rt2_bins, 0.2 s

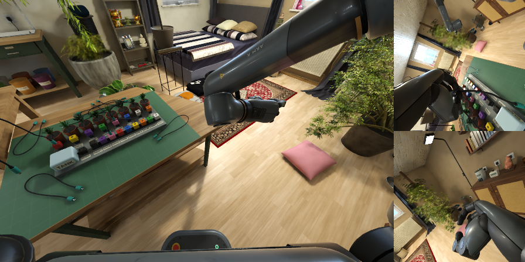R 501 -244 264, 83 -43 -35, -47 -88 -1, 5, tips 17 31 107, 25 62 109, 6 44 75, -13 40 66. L 375 510 310, 44 8 -89, -38 92 -11, 0, tips 15 -43 107, 24 -49 109, 6 -45 63, -14 -43 56. Base. Head -1 47. Camera 129 -2 526, 68 -2 -74, -3 -100 0

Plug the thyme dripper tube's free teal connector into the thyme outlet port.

0 128 128 128 128 128 128 241 128 128 128 128 128 128 128 128 128 128 128 128 128 128 128 128 128 128 255 128 128 128 128 128 128 128 128 128 128 128 128 128 128 128 128 128
